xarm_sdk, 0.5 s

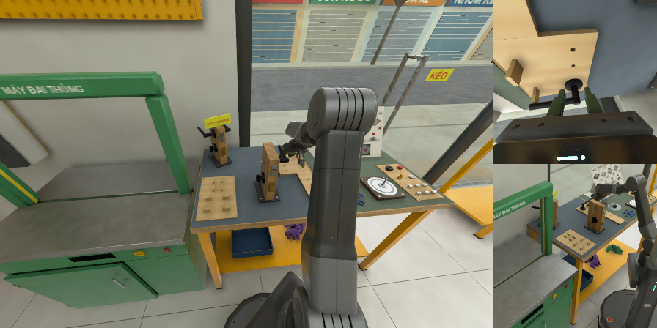R 557 461 70, 22 53 -82, -84 53 11, 36. Base. Head 47 38. Camera -110 66 589, 54 58 -61, 73 -68 0
arm.set_servo_cartesian([557.2, 461.0, 69.8, 172.0, 34.5, -126.7])
arm.set_gripper_position(275)
base.move(0.0, 0.0, 0.0)
head.move(47.1, 37.7)

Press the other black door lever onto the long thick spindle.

arm.set_servo_cartesian([559.2, 478.1, 69.8, 180.0, 38.1, -122.6])
base.move(-0.1, 0.0, 0.0)
